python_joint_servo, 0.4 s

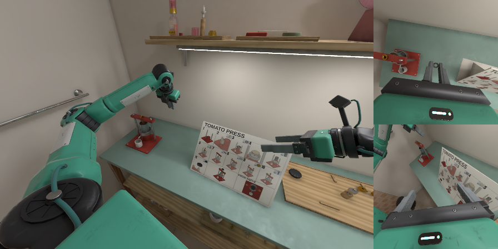R joints 56 24 -30 119 -96 87 12, 510 -15 385, 13 81 -58, 91 -33 -25, 110. L joints 74 69 -53 105 -111 98 38, 604 479 328, 38 16 -91, 18 -98 -10, 14. Torso joints 630. Base. Camera 128 53 657, 67 45 -58, 56 -83 0
right.servo_j([0.985, 0.418, -0.520, 2.082, -1.676, 1.514, 0.214])
right.gripper.move(0.110)
left.servo_j([1.293, 1.200, -0.926, 1.830, -1.934, 1.717, 0.664])
left.gripper.move(0.014)
torso.move(0.630)
base.move(0.000, 0.000, 0.000)

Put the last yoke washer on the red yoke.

right.servo_j([0.983, 0.420, -0.517, 2.081, -1.674, 1.513, 0.211])
left.servo_j([1.295, 1.196, -0.927, 1.830, -1.936, 1.721, 0.666])
left.gripper.move(0.011)
base.move(-0.015, 0.056, 0.000)
